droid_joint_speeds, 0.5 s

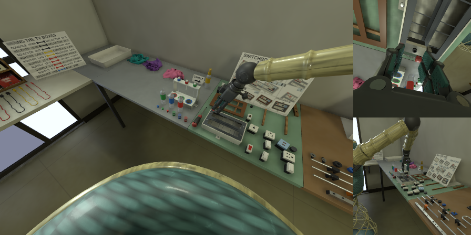R joints 129 34 47 118 -65 -45 -12, 652 -54 121, 8 25 -97, -97 23 -2, 43. Torso joints 578. Base. Camera 123 24 601, 60 20 -77, 31 -95 0

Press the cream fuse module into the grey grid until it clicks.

[-0.06, -0.09, -0.01, -0.06, -0.01, 0.05, 0.03, 0.70, 0.000, 0.000, 0.000, 0.000]
